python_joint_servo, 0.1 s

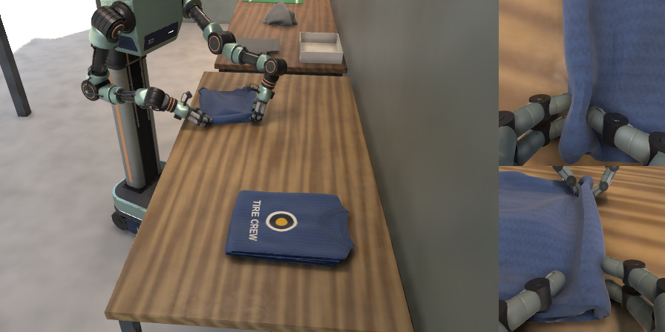R joints -29 1 129 42 -52 37, 420 -117 22, 70 53 -48, 64 -76 8, 32, tips 0 -24 144, 12 25 146, -12 25 146. L joints 56 -18 35 9 -105 -36, 576 0 21, -30 -24 -92, -60 80 -1, 9, tips 0 12 139, 12 -15 142, -12 -15 143. Torso joints 675. Base. Camera 1347 -1444 924, -39 72 -58, 88 48 0
right.servo_j([-0.512, 0.024, 2.255, 0.741, -0.909, 0.642])
right.gripper.move(0.032)
right.move_thumb(0.000, -0.024, 0.144)
right.move_index(0.012, 0.025, 0.146)
right.move_middle(-0.012, 0.025, 0.146)
left.servo_j([0.976, -0.309, 0.606, 0.150, -1.833, -0.634])
left.gripper.move(0.009)
left.move_thumb(0.000, 0.012, 0.139)
left.move_index(0.012, -0.015, 0.142)
left.move_middle(-0.012, -0.015, 0.143)
torso.move(0.675)
base.move(0.000, 0.000, 0.000)

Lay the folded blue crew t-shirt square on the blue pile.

right.servo_j([-0.518, 0.005, 2.256, 0.735, -0.913, 0.626])
right.gripper.move(0.000)
right.move_thumb(0.000, -0.004, 0.137)
right.move_index(0.012, 0.007, 0.141)
right.move_middle(-0.012, 0.007, 0.141)
left.servo_j([0.973, -0.306, 0.611, 0.158, -1.837, -0.637])
left.gripper.move(0.000)
left.move_thumb(0.000, 0.005, 0.138)
left.move_index(0.012, -0.007, 0.141)
left.move_middle(-0.012, -0.007, 0.142)
